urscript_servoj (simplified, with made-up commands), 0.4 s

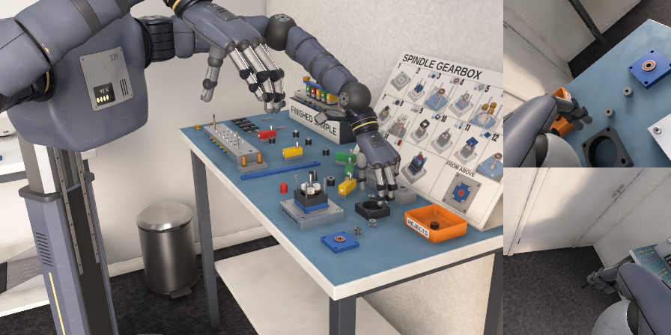R joints 99 43 -67 103 -109 97 -126, 559 -183 383, 0 0 -100, 100 0 0, 96, tips 15 -12 123, 21 106 124, 4 106 125, -13 107 122, -28 104 102. L joints 88 49 -112 81 101 -30 -13, 626 257 54, 0 0 -100, -79 62 0, 67, tips 15 -6 125, 24 -89 126, 6 -88 125, -10 -40 65, -21 -39 59. Torso joints 747. Base. Camera 939 -806 575, -47 80 -38, 87 49 -5
right: servoj([1.7359, 0.7563, -1.1773, 1.7955, -1.8956, 1.6917, -2.1908])
right: rq_move(0)
right: set_thumb([0.015, -0.012, 0.123])
right: set_index([0.021, 0.106, 0.124])
right: set_middle([0.004, 0.106, 0.125])
right: set_ring([-0.013, 0.107, 0.122])
right: set_little([-0.028, 0.104, 0.102])
left: servoj([1.5392, 0.8582, -1.9622, 1.4087, 1.7632, -0.5219, -0.2254])
left: rq_move(76)
left: set_thumb([0.015, -0.006, 0.125])
left: set_index([0.024, -0.089, 0.126])
left: set_middle([0.006, -0.088, 0.125])
left: set_ring([-0.010, -0.040, 0.065])
left: set_little([-0.021, -0.039, 0.059])
set_torso([0.747])
set_base([0.000, 0.000, 0.0000])

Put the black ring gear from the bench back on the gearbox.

right: servoj([1.7360, 0.7553, -1.1775, 1.7933, -1.8958, 1.6916, -2.1918])
left: servoj([1.5056, 0.8474, -1.9550, 1.3862, 1.7629, -0.5021, -0.2399])
left: rq_move(70)
left: set_thumb([0.015, -0.004, 0.125])
left: set_index([0.024, -0.090, 0.126])
left: set_middle([0.006, -0.089, 0.126])
left: set_ring([-0.010, -0.040, 0.066])
left: set_little([-0.021, -0.039, 0.060])
set_base([0.000, 0.000, 0.0001])
